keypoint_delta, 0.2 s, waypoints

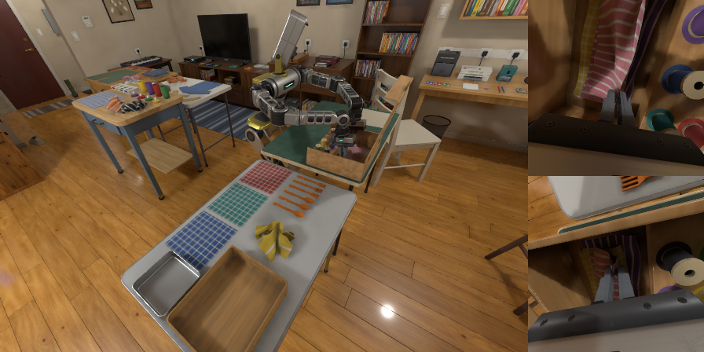R 364 667 933, 15 98 -11, -81 19 56, 10. L 458 668 1075, 6 97 -23, -81 18 56, 7. Base. Camera 728, -4 63 77, 100 7 0

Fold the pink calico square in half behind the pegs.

R500500500510497493490502507 L500500500489503509513497492
